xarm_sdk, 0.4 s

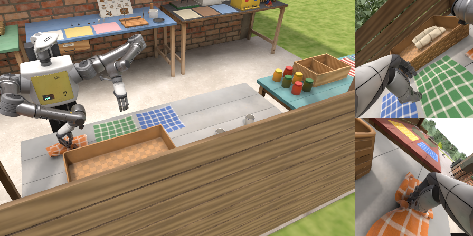R 476 -1 21, 0 0 -100, 0 -100 0, 0, tips 17 39 136, 26 51 135, 9 53 136, -11 51 131. L 444 356 182, 0 0 -100, -100 -1 0, 49, tips 13 -18 134, 25 -83 136, 6 -84 135, -11 -84 131. Base. Camera 1843 96 1188, -71 33 -62, 42 91 0
right.set_servo_cartesian([475.9, -1.0, 20.9, 180.0, 0.2, 0.2])
right.set_gripper_position(0)
right.move_thumb(16.5, 39.0, 135.6)
right.move_index(25.7, 51.3, 134.8)
right.move_middle(9.0, 53.4, 136.2)
right.move_ring(-10.9, 51.3, 131.4)
left.set_servo_cartesian([443.7, 356.4, 181.7, -180.0, -0.1, -89.6])
left.set_gripper_position(402)
left.move_thumb(13.3, -18.3, 134.4)
left.move_index(24.7, -83.5, 135.6)
left.move_middle(6.3, -83.8, 135.1)
left.move_ring(-11.4, -83.9, 131.2)
base.move(0.0, 0.0, 0.0)

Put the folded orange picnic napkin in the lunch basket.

right.set_servo_cartesian([476.2, -1.2, 48.1, 179.9, 0.1, 0.2])
right.set_gripper_position(4)
right.move_thumb(21.5, 80.0, 115.5)
right.move_index(18.9, 32.8, 125.3)
right.move_middle(5.6, 41.3, 129.9)
right.move_ring(-11.0, 52.0, 131.4)
left.set_servo_cartesian([443.2, 356.5, 182.1, -179.9, 0.0, -89.6])
left.set_gripper_position(400)
left.move_thumb(13.4, -18.6, 134.4)
left.move_index(24.7, -82.8, 135.6)
left.move_middle(6.3, -83.1, 135.0)
left.move_ring(-11.4, -83.2, 131.2)
